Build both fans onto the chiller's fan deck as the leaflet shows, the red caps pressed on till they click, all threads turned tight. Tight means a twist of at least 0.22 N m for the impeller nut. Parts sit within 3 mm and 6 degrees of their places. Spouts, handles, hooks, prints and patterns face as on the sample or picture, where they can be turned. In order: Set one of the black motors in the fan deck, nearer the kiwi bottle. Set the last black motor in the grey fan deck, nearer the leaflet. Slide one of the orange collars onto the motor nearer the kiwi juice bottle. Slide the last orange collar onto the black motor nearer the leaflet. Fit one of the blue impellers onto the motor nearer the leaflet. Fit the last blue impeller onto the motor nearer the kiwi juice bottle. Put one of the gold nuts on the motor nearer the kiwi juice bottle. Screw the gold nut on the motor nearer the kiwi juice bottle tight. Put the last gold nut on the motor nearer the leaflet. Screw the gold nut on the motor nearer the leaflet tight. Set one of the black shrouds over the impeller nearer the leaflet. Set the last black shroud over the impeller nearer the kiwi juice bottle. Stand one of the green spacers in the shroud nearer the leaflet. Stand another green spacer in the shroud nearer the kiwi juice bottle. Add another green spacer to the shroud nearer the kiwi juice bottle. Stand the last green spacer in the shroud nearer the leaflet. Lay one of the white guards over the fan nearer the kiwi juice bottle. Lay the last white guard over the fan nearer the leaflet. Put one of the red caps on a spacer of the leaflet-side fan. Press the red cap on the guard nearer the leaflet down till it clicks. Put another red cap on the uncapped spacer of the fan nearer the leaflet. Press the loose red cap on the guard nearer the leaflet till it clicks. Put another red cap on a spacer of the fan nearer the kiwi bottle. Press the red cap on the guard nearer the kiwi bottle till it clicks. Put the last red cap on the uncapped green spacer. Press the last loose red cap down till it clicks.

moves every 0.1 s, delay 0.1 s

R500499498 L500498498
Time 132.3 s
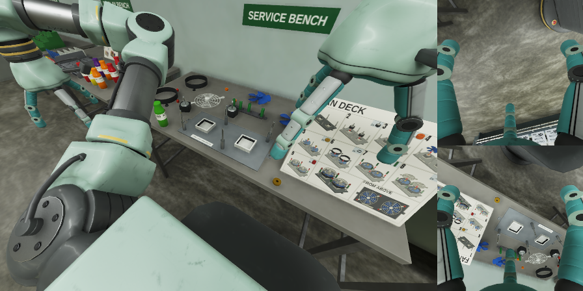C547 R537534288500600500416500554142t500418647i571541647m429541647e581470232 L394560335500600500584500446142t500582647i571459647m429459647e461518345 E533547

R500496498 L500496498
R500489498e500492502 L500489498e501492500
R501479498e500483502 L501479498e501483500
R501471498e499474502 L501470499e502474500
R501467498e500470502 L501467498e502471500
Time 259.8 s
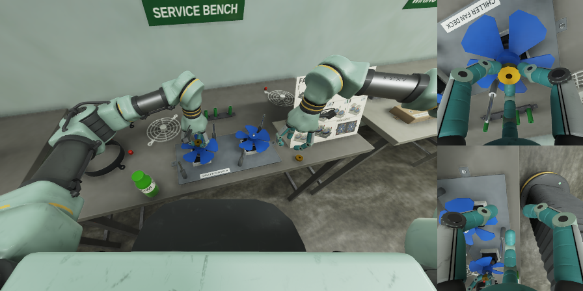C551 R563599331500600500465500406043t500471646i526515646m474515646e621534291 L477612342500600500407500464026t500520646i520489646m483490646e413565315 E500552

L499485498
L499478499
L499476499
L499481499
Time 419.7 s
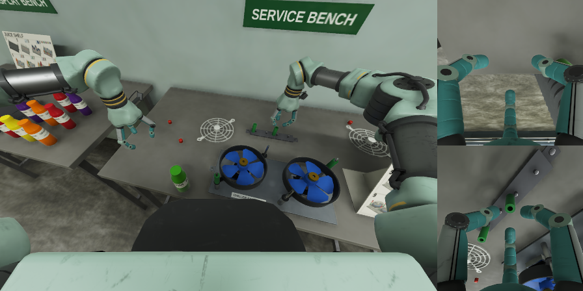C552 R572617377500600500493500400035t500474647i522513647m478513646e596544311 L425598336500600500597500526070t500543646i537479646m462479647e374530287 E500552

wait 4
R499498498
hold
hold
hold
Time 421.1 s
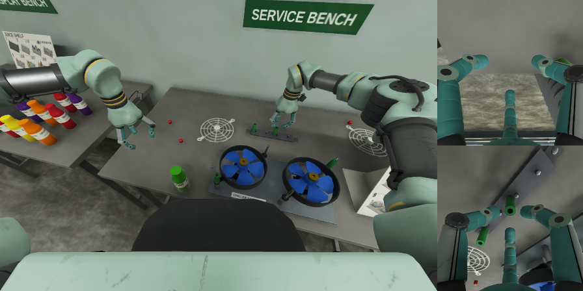C552 R571621377500600500493500400035t500474647i522513647m478512646e596547312 L425598337500600500597500526070t500543646i537479646m462479647e374530288 E500552

R501519498t500504499i495497498m504497499
R500510498t500503500i497498500m502499500
Rt500502500i498499500m502499500
Rt500507498i493496498m507496498
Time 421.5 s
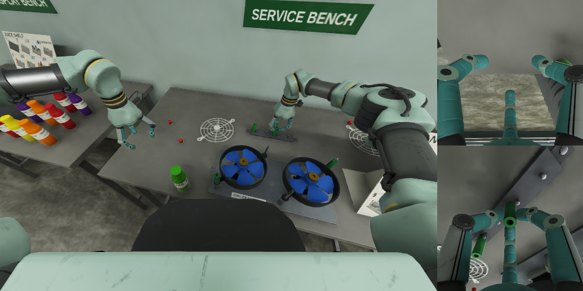C552 R572628377500600500493500400022t500481647i516509646m484509646e595551312 L425598337500600500597500526070t500543646i537479646m462479647e374530287 E500552

Rt500503500i497499500m502499500
Rt500502499i497498499m502499499
Rt500506497i492495496m507496496
Rt500511495i487492492m513493493
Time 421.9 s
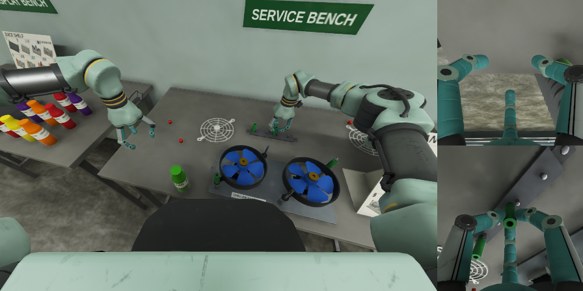C552 R571628377500600500493500400017t500484647i514508647m485508646e595551312 L425598337500600500597500526070t500543646i537479646m462479647e374530287 E500552

Rt500511494i486491491m514492492
R500497498t500511495
R500488498i487492493
R499477495500502500500t500510495
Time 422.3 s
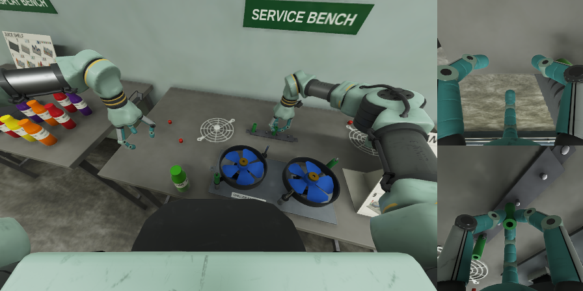C552 R571628377500600500493500400014t500485646i512507646m487508646e595551312 L425598337500600500597500526070t500543646i537479646m462479647e374530287 E500552

R494463487500506500500
R488453476500511500500
R481449464499518500500
R477450456499525500500
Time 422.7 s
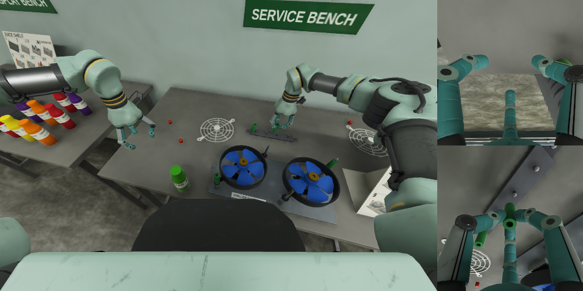C552 R569617374500600500487500401014t500485646i513507646m487508645e600542309 L425598337500600500597500526070t500543646i537479646m462479647e374530287 E500552

R474454451499531500500
R472457448499534500500
R471461446499535500500
R470463444499536500500
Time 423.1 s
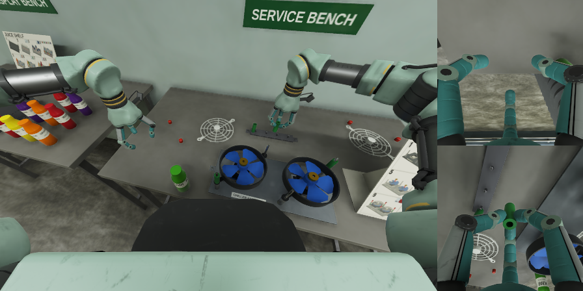C551 R561603359500600500456500410014t500485646i513507646m487508645e606534304 L425598337500600500597500526070t500543646i537479646m462479647e374530288 E500552

R470466443498535500500
R470469444499532500500
R474477450498526500500
R479484460499518500500
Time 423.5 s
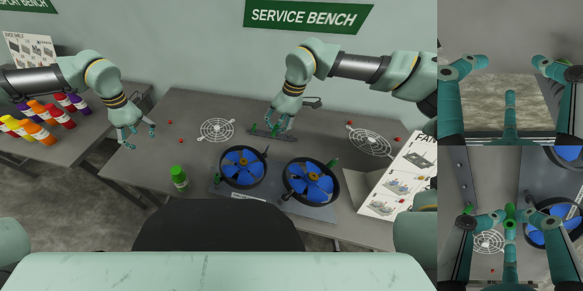C551 R552593343500600499428500431014t500485646i513507646m487508645e609530301 L425598337500600500597500526070t500543646i537479646m462479647e374530288 E500552

R487491474499511500500
hold
hold
hold
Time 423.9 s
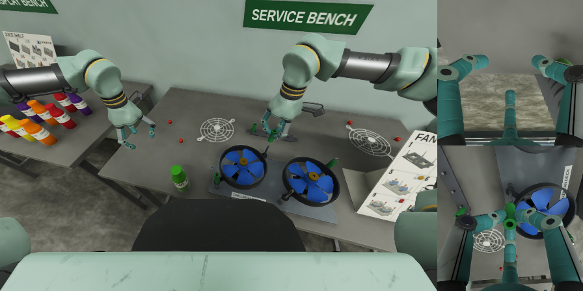C551 R548590335500600499420499440014t500485646i513507646m487508645e609530301 L425598337500600500597500526070t500543646i537479646m462479647e375530288 E500552

R500499498
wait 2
R500501498
R501504499
R501506499m512491493
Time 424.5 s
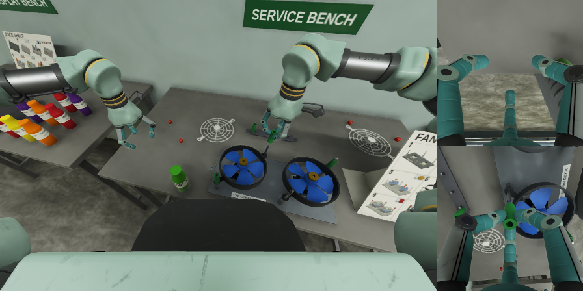C551 R547590334500600498419499441014t500485646i513507646m487508645e609530301 L425598337500600500597500526070t500543646i537479646m462479647e374530288 E500552

R501507499
R500507499501500500500
R500507498
R500507498
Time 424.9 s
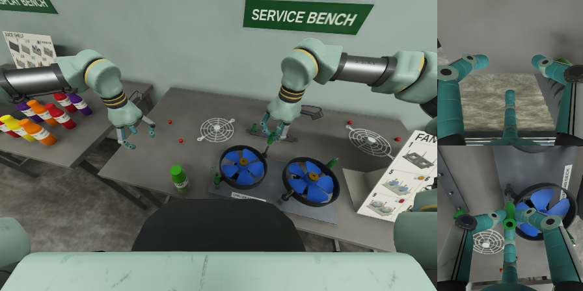C551 R547593334500600498419499441014t500485646i512507646m486507646e609531301 L425598337500600500597500526070t500543646i537479646m462479647e374530288 E500552

R501507498
R501507499
R501507499
R500507499
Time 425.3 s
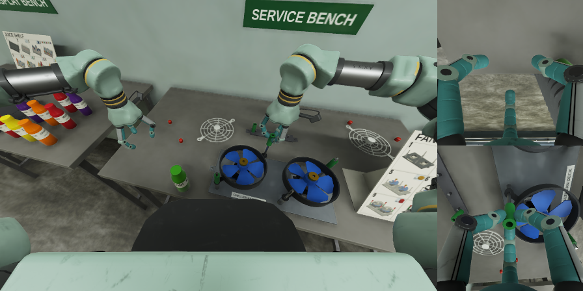C551 R547595334500600499419500441014t500485646i512507646m486507646e610533302 L425598337500600500597500526070t500543646i537479646m462479647e374530288 E500552

R500507499i488491493m513493493
R500506499
R500505499
hold
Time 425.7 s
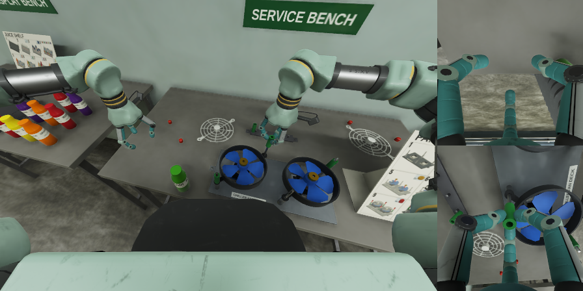C551 R547598334500600499419500441014t500485646i513507646m487507645e610535302 L425598337500600500597500526070t500543646i537479646m462479647e374530288 E500552

hold
hold
hold
R501508498
R501517498
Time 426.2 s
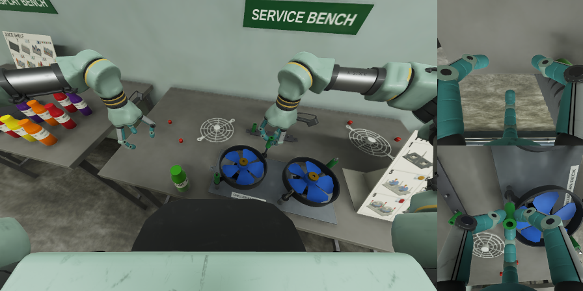C551 R547599335500600499419500441014t500485646i513507646m487507645e610535302 L425598337500600500597500526070t500543646i537479646m462479647e374530288 E500552

R501527498
R500532499
R500532499
R500527499
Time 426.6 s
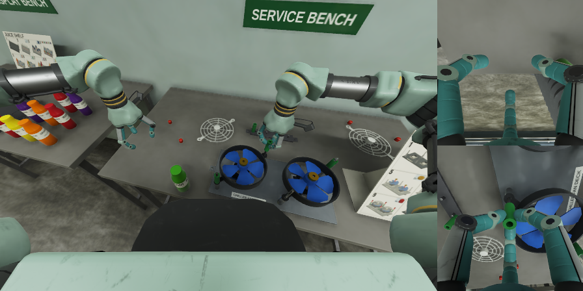C551 R547605334500600499419500441014t500485646i513507646m487507645e610539303 L425598337500600500597500526070t500543646i537479646m462479647e374530288 E500552

R500518499i487492492m512491493
R501511499t500508496i490494494m509493495
R500506499t500503499i497498499m503498499
Rt500499500i501500500m500501500
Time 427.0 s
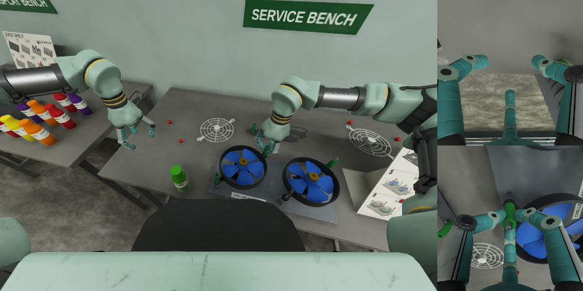C551 R547613335500600499419500441014t500485646i512507646m486507646e609544303 L425598337500600500597500526070t500543646i537479646m462479647e374530288 E500552

Rt500498500i502501500m499502500
R501501498t500497500i503501500m497502500
Rt500496500i504502500m496502500
Rt500492500i508505500m493504500
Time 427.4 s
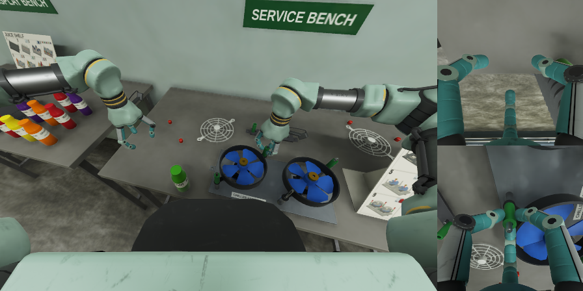C551 R547614335500600499419500441019t500482646i515508646m485509646e609544303 L425598337500600500597500526070t500543646i537479646m462479647e374530288 E500552

hold
R500498499
Rm498501501
Rm499501501
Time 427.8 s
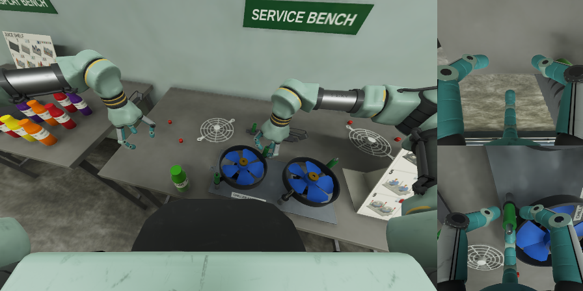C551 R547614334500600499419500441035t500475646i522513646m478512646e609544303 L425598337500600500597500526070t500543646i537479646m462479647e374530288 E500552

hold
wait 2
R500490499
R501481499t500495501i504502501m496502500
R502466499t500492501i506504501m494503500e499478499
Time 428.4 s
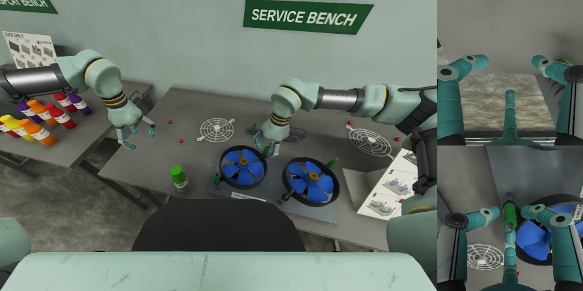C551 R547613335500600499419500441036t500474646i523513646m478513647e609544303 L425598337500600500597500526070t500543646i537479646m462479647e374530288 E500552

R505455500m494503500e501470496
R510448501501500500500t500496500
R515448502i502501500
R519456503
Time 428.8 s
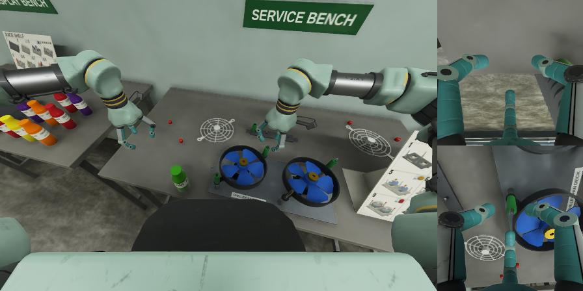C551 R550598335500600500419500441050t500467647i528517647m472516647e611534301 L425598337500600500597500526070t500543646i537479646m462479647e375530288 E500552

R519467503
R514480502
R508490501
hold
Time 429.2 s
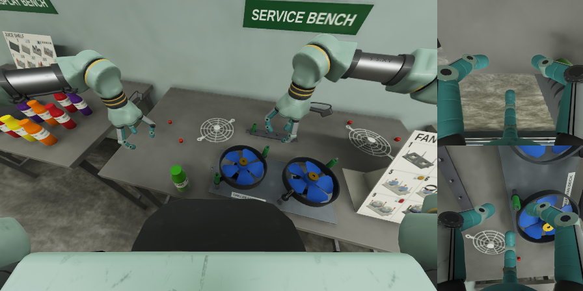C551 R554590336500600500419500441050t500467647i529517647m471516647e613529298 L425598337500600500597500526070t500543646i537479646m462479647e374530288 E500552

hold
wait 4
R501500498
hold
hold
